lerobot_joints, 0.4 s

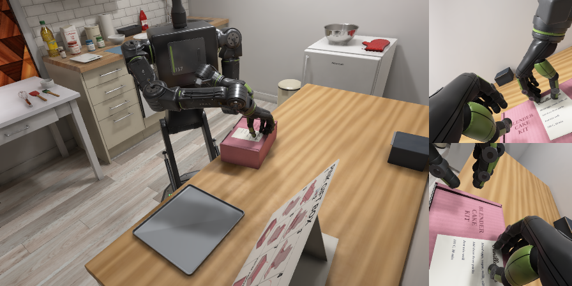R joints 74 -3 -74 57 98 -70 -54, 479 151 938, -1 4 -100, -28 96 4, 25, tips 15 27 124, 21 67 126, 4 67 125, -12 68 121, -28 70 110. L joints 9 -2 -51 138 -76 -111 46, 362 150 1002, 47 30 -83, -57 -62 -54, 16, tips 16 -32 124, 21 -62 125, 4 -63 126, -12 -62 122, -27 -65 109. Torso joints 433. Base. Camera 1320 -287 1519, -80 25 -55, 34 94 -7
{"right_j1.pos": 74.3, "right_j2.pos": -2.6, "right_j3.pos": -73.7, "right_j4.pos": 57.1, "right_j5.pos": 98.5, "right_j6.pos": -70.4, "right_j7.pos": -54.3, "right_grip.pos": 26, "right_thumb_x.pos": 15.1, "right_thumb_y.pos": 26.8, "right_thumb_z.pos": 124.2, "right_index_x.pos": 21.2, "right_index_y.pos": 66.8, "right_index_z.pos": 125.5, "right_middle_x.pos": 3.7, "right_middle_y.pos": 67.1, "right_middle_z.pos": 125.1, "right_ring_x.pos": -12.5, "right_ring_y.pos": 68.0, "right_ring_z.pos": 121.4, "right_little_x.pos": -27.9, "right_little_y.pos": 70.1, "right_little_z.pos": 109.5, "left_j1.pos": 8.7, "left_j2.pos": -1.5, "left_j3.pos": -51.0, "left_j4.pos": 138.2, "left_j5.pos": -75.6, "left_j6.pos": -111.4, "left_j7.pos": 45.6, "left_grip.pos": 17, "left_thumb_x.pos": 15.6, "left_thumb_y.pos": -31.6, "left_thumb_z.pos": 124.0, "left_index_x.pos": 20.6, "left_index_y.pos": -62.3, "left_index_z.pos": 125.1, "left_middle_x.pos": 4.0, "left_middle_y.pos": -62.6, "left_middle_z.pos": 125.7, "left_ring_x.pos": -12.5, "left_ring_y.pos": -62.5, "left_ring_z.pos": 122.0, "left_little_x.pos": -27.3, "left_little_y.pos": -65.0, "left_little_z.pos": 109.4, "t1.pos": 433.4, "forward.pos": 0.0, "left.pos": 0.0, "turn_left.pos": 0.0}

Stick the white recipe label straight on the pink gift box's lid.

{"right_j1.pos": 75.0, "right_j2.pos": -2.4, "right_j3.pos": -75.7, "right_j4.pos": 56.5, "right_j5.pos": 100.4, "right_j6.pos": -69.1, "right_j7.pos": -55.0, "right_grip.pos": 27, "right_thumb_x.pos": 14.8, "right_thumb_y.pos": 26.6, "right_thumb_z.pos": 124.3, "right_index_x.pos": 21.2, "right_index_y.pos": 67.0, "right_index_z.pos": 125.6, "right_middle_x.pos": 3.8, "right_middle_y.pos": 67.4, "right_middle_z.pos": 125.1, "right_ring_x.pos": -12.5, "right_ring_y.pos": 68.3, "right_ring_z.pos": 121.8, "right_little_x.pos": -27.4, "right_little_y.pos": 69.9, "right_little_z.pos": 109.5, "left_j1.pos": 4.6, "left_j2.pos": -1.5, "left_j3.pos": -49.8, "left_j4.pos": 139.7, "left_j5.pos": -80.6, "left_j6.pos": -107.9, "left_j7.pos": 44.8, "left_grip.pos": 17, "left_thumb_x.pos": 15.5, "left_thumb_y.pos": -31.6, "left_thumb_z.pos": 124.0, "left_index_x.pos": 20.6, "left_index_y.pos": -62.3, "left_index_z.pos": 125.1, "left_middle_x.pos": 4.1, "left_middle_y.pos": -62.5, "left_middle_z.pos": 125.7, "left_ring_x.pos": -12.5, "left_ring_y.pos": -62.5, "left_ring_z.pos": 122.0, "left_little_x.pos": -27.4, "left_little_y.pos": -65.0, "left_little_z.pos": 109.4, "t1.pos": 433.4, "forward.pos": 0.0, "left.pos": 0.0, "turn_left.pos": 0.0}
